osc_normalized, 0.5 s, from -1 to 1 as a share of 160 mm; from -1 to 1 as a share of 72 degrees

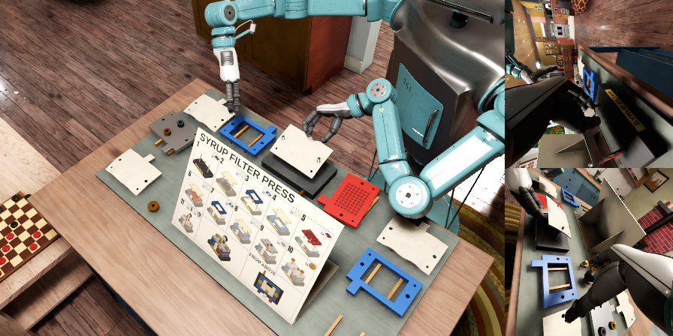R 618 -229 166, 0 0 -100, 30 95 0, 96, tips 15 -12 123, 21 106 124, 4 106 125. L 452 -32 99, 65 31 -69, -43 90 0, 18, tips 16 -32 124, 21 -64 125, 5 -64 125. Base. Camera 885 659 1012, -20 -58 -79, -93 37 -3

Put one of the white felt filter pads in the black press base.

[0.000, 0.000, 0.000, 0.000, 0.000, 0.000, -1.00, 0.000, 0.000, 0.000, 0.000, 0.000, 0.000, 0.000, 0.000, 0.000, 0.003, -0.004, -0.039, 0.000, 0.000, 0.000, 0.95, 0.000, 0.000, 0.000, 0.000, 0.000, 0.000, 0.000, 0.000, 0.000, 0.000, 0.000, 0.000]
